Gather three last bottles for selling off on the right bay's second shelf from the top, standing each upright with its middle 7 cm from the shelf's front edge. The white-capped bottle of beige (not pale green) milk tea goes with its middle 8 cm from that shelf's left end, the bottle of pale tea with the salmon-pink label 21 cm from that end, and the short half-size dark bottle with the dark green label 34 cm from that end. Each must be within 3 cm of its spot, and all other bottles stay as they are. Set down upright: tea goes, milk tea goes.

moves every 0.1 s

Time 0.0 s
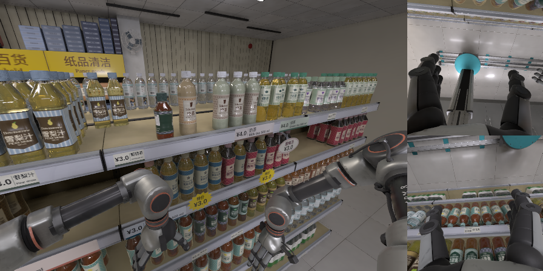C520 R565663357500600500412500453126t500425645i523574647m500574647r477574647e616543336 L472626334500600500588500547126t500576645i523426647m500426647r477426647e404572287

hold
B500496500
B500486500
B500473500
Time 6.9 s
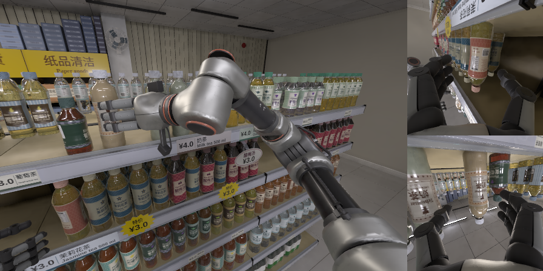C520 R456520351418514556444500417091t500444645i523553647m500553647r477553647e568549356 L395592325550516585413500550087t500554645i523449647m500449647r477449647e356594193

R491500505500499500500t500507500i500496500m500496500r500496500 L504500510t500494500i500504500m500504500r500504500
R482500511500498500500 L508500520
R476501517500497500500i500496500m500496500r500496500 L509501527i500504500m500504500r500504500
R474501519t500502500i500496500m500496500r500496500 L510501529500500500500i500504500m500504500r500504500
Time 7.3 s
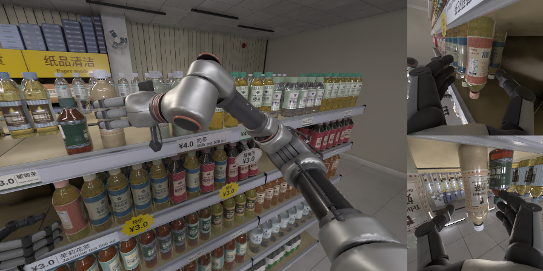C520 R448520356417514553446500416082t500450645i523550647m500550647r477550647e564551357 L398592334550516585414500550078t500549645i523452647m500452647r477452647e356596201

R475500517t500501500i500496500m500496500r500496500 L511500527i500504500m500504500r500504500
R478500513t500501500i500496500m500496500r500496500e484499500 L511499522t500498500i500504500m500504500r500504500
R481500510t500502500i500496500m500496500r500496500e488499500 L510499518t500497500i500504500m500504500r500504500
R485499509t500503500i500496500m500496500r500496500 L508499515t500497500i500505500m500505500r500505500
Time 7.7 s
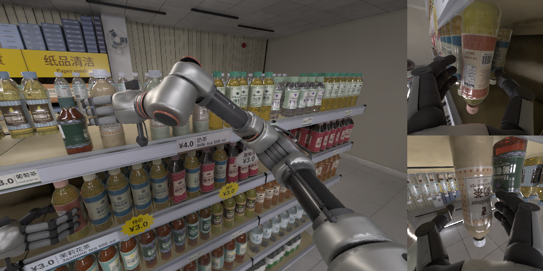C520 R439519362416514553446500416076t500451645i523545647m500545647r477545647e557551357 L403592344550516585414500550072t500547645i523457647m500457647r477457647e357597213

R491500506t500504500i500496500m500496500r500496500 L504500510t500496500i500505500m500505500r500505500
Ri500495500m500495500r500495500 Li500505500m500505500r500505500
Rt500504500i500495500m500495500r500495500 Lt500495500i500505500m500505500r500505500
Ri500495500m500495500r500495500 Lt500495500i500505500m500505500r500505500
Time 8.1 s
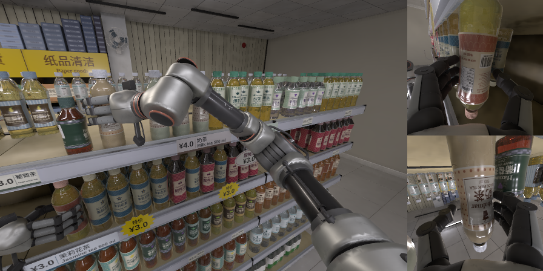C520 R437520363416514553446500416067t500455645i523540647m500540647r477540647e555551357 L403592345550516585414500550062t500543645i523463647m500463647r477463647e357596215

Rt500504500i500495500m500495500r500495500 Lt500495500i500505500m500505500r500505500
Rt500505500i500495500m500495500r500499500 Lt500495500i500505500m500505500r500505500
Rt500505500i500495500m500495500 Lt500495500i500505500m500505500r500505500
Rt500505500i500495500m500500499r500501500 Lt500495500i500506500m500506500r500500499
